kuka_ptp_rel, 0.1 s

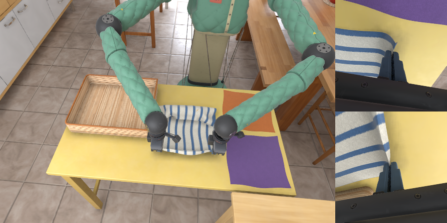R joints 86 37 -102 75 -88 73 -52, 940 -266 45, 0 3 -100, 100 0 0, 2. L joints 84 17 -99 70 88 -76 -36, 925 -14 44, 0 -3 -100, 100 0 0, 3. Torso joints 643. Base. Camera 1398 -185 943, -60 -6 -80, -11 99 1

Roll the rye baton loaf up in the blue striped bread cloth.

R: PTP_REL {A1 1.35, A2 1.70, A3 0.19, A4 3.46, A5 -0.14, A6 0.81, A7 1.72}
R: GRIP(0.0)
L: PTP_REL {A1 1.19, A2 1.42, A3 0.22, A4 3.63, A5 -0.19, A6 -0.33, A7 2.19}
L: GRIP(0.5)
